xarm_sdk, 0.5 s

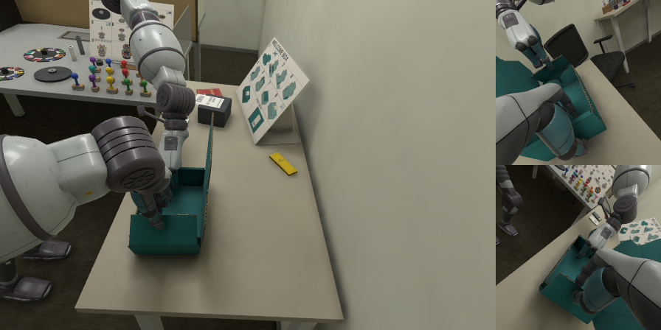R 742 -286 877, 15 -20 -97, -5 98 -21, 0, tips 24 50 151, 30 67 153, 9 55 79. L 717 -88 771, 1 -4 -100, -9 100 -4, 30, tips 21 -24 153, 22 -94 154, 9 -55 80. Base. Camera 871 -649 1384, 9 74 -67, 99 -2 11
right.set_servo_cartesian([741.9, -286.4, 876.9, -167.6, 7.8, -175.2])
right.set_gripper_position(0)
right.move_thumb(23.8, 49.9, 151.0)
right.move_index(29.6, 67.4, 153.3)
right.move_middle(8.8, 55.5, 78.9)
left.set_servo_cartesian([717.4, -87.9, 771.4, -177.9, 0.3, -174.8])
left.set_gripper_position(217)
left.move_thumb(21.1, -23.8, 152.9)
left.move_index(21.6, -94.0, 154.1)
left.move_middle(8.6, -55.2, 80.3)
base.move(0.0, 0.0, 0.0)

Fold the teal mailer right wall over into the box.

right.set_servo_cartesian([742.2, -266.2, 874.4, -164.6, 7.1, -174.4])
right.move_thumb(25.8, 68.9, 144.0)
right.move_index(29.2, 45.0, 142.5)
left.set_servo_cartesian([716.0, -84.4, 752.8, -179.8, 0.1, -174.9])
left.set_gripper_position(110)
left.move_thumb(22.1, -30.9, 152.8)
left.move_index(22.6, -88.0, 154.0)
left.move_middle(8.6, -55.6, 79.5)
